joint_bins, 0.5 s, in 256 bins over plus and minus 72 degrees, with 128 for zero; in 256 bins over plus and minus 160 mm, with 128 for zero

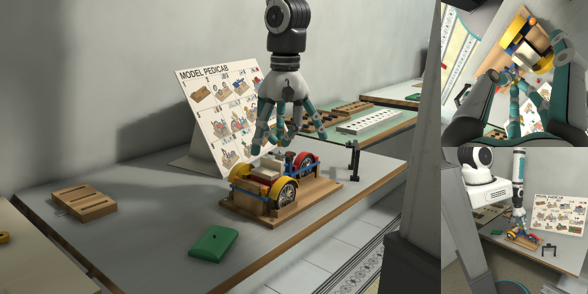R joints -19 58 136 1 -14 10, 312 86 144, 1 0 -100, 99 13 1, 10, tips 0 -13 146, 90 -30 144, 8 11 146, -8 11 146, -94 -31 143. Torso joints 976. Base. Camera -358 525 388, 87 -38 -31, -41 -91 0

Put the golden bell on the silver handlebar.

131 130 127 116 127 137 0 128 128 128 128 128 128 128 128 128 128 128 128 128 128 128 128 128 128 128
